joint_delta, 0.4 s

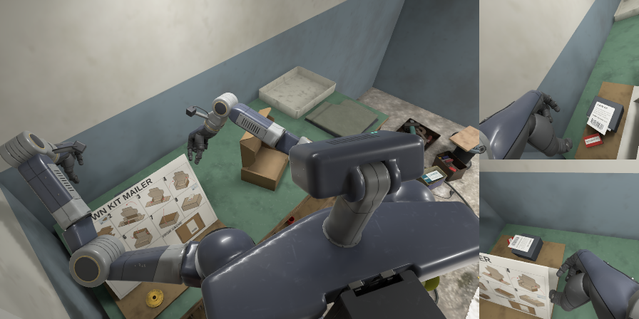R joints -20 86 -47 31 68 -81 39, 554 215 1079, -51 37 -78, 85 35 -39, 17, tips 15 25 125, 15 69 126, 6 44 74, -10 40 66, -21 39 59. L joints 65 89 -39 49 71 -93 -28, 527 565 1168, 0 0 -100, -99 11 0, 37, tips 15 -11 125, 15 -83 125, 7 -43 74, -9 -40 66, -21 -39 60. Torso joints 595. Base. Camera -165 253 1840, 65 -19 -74, -29 -96 -1

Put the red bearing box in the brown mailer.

R478477493523484520535501t500500500i500500500m500500500r500500500l500500500 L500500500500500500500501t500500500i500500500m500500500r500500500l500500500 B500500500
